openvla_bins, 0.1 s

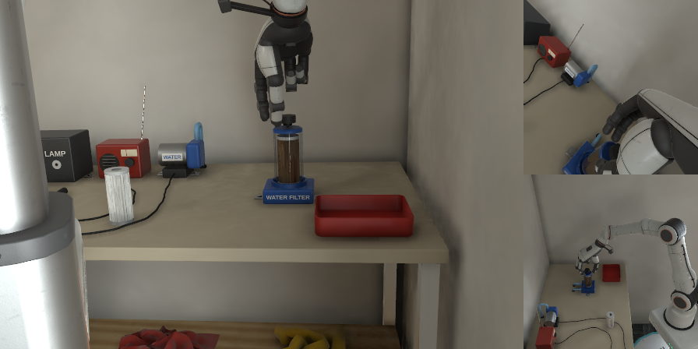R 23 -120 1066, 4 97 26, -13 -25 96, 43, tips 21 34 177, 34 99 178, 9 96 177, -14 57 94, -31 55 84. Camera 1131, -4 -97 -25

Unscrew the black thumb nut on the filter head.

134 128 129 128 128 128 81 128 128 128 128 128 128 128 130 129 128 128 128 128 128 128
